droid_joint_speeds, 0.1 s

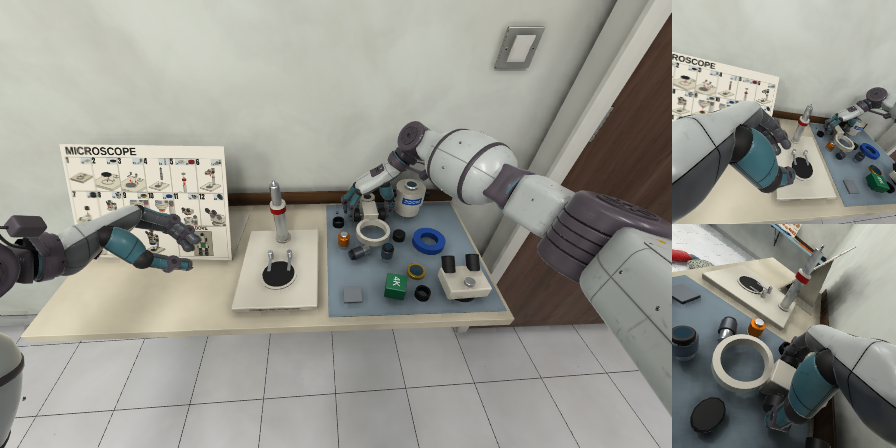R joints 100 27 -74 52 107 -72 -74, 895 -140 777, 0 0 -100, 0 100 0, 90, tips 22 3 154, 34 113 155, 9 113 154. L joints 33 33 15 133 61 -81 48, 595 253 960, 11 -70 -70, -99 -15 0, 32, tips 21 -32 153, 33 -84 155, 9 -84 154. Torso joints 396. Base. Head -3 43. Camera 233 -4 1351, 73 -4 -68, -5 -100 0

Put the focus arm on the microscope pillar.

[0.05, 0.04, 0.03, 0.09, -0.01, -0.05, 0.08, 0.37, 0.000, 0.000, 0.000, 0.000, 0.000, 0.000, 0.000, 0.000, 0.000, 0.00, 0.00, 0.00, 0.00, 0.00, 0.00, 0.00, 0.73, 0.000, 0.000, 0.000, 0.000, 0.000, 0.000, 0.000, 0.000, 0.000, 0.000, 0.000, 0.000, 0.00, 0.00, 0.00]
